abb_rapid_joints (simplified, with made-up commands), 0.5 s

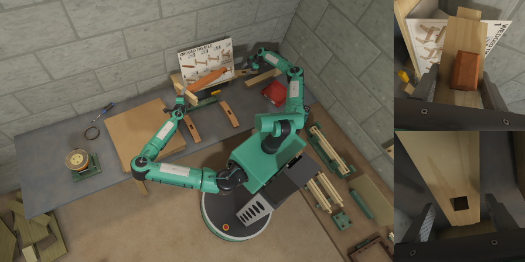R joints 83 58 -110 44 139 -66 -90, 682 -597 36, 24 45 -86, -88 47 0, 73. L joints 93 44 -104 111 -13 -16 23, 660 28 276, 61 -77 -16, 23 -2 97, 56. Torso joints 581. Base. Camera -68 611 1527, 34 -33 -88, -64 -77 5
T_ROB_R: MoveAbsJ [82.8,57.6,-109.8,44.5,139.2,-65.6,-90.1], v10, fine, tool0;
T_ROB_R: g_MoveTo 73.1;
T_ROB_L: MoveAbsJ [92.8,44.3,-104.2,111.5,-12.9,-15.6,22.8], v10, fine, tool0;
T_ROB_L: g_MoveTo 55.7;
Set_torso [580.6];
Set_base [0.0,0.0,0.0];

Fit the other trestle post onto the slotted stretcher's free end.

T_ROB_R: MoveAbsJ [80.4,56.7,-108.8,43.2,139.7,-64.7,-91.2], v40, fine, tool0;
T_ROB_L: MoveAbsJ [91.9,44.6,-103.2,111.6,-13.6,-15.6,23.1], v10, fine, tool0;
T_ROB_L: g_MoveTo 45.5;
Set_base [0.0,0.1,0.0];
